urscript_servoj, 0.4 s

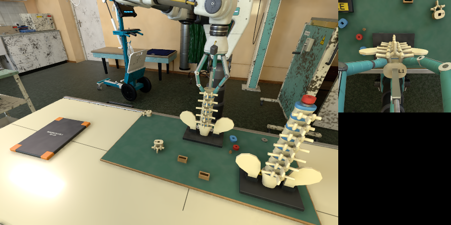R joints 104 26 -102 108 -81 82 19, 410 -2 983, -1 -2 -100, -49 -87 2, 35, tips 0 -24 199, 21 12 199, -21 11 199. Torso joints 369. Base. Camera 1050 60 1253, -80 -30 -52, -34 94 -1
servoj([1.8229, 0.4587, -1.7859, 1.8890, -1.4160, 1.4257, 0.3320])
rq_move(204)
set_thumb([0.000, -0.024, 0.199])
set_index([0.021, 0.012, 0.199])
set_middle([-0.021, 0.011, 0.199])
set_torso([0.369])
set_base([0.000, 0.000, 0.0000])

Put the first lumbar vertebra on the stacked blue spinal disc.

servoj([1.8212, 0.4591, -1.7869, 1.8900, -1.4182, 1.4238, 0.3331])
rq_move(192)
set_thumb([0.000, -0.028, 0.199])
set_index([0.025, 0.015, 0.199])
set_middle([-0.025, 0.014, 0.199])
